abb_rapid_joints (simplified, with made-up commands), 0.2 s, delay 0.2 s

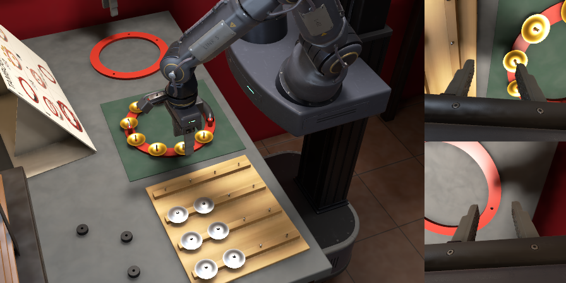R joints 20 27 -7 99 -21 47 -24, 430 -402 911, 0 0 -100, 21 -98 0, 44. L joints 5 33 12 116 -41 42 41, 407 184 884, 0 0 -100, 5 -100 0, 56. Torso joints 528. Camera 681 1041 1766, -27 -66 -70, -93 37 0
T_ROB_R: MoveAbsJ [19.6,26.6,-6.6,99.1,-20.8,47.3,-24.4], v10, fine, tool0;
T_ROB_R: g_MoveTo 44.2;
T_ROB_L: MoveAbsJ [5.5,32.7,11.8,115.7,-41.4,41.7,41.1], v10, fine, tool0;
T_ROB_L: g_MoveTo 56.4;
Set_torso [528.4];

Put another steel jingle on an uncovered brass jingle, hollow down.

T_ROB_R: MoveAbsJ [19.6,26.6,-6.6,99.1,-20.8,47.3,-24.3], v10, fine, tool0;
T_ROB_L: MoveAbsJ [20.2,28.7,11.2,112.7,-39.1,42.2,22.6], v300, fine, tool0;
